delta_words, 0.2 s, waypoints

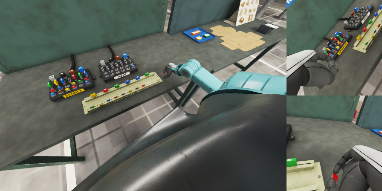R 140 483 481, -47 88 8, 17 0 98, 7, tips 18 31 107, 18 61 108, 6 45 63. L -428 289 -7, 0 100 0, 21 0 -98, 0, tips 33 -78 95, 29 -110 121, 6 -40 64. Base. Camera 527, 0 84 54, 100 0 0

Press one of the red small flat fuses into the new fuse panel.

R left 8 up 3 away 1 tipaway 2 cw 8 tipleft 5 close 7t500503499i501496498m500500500 L right 0t500500500i500501500m500500500
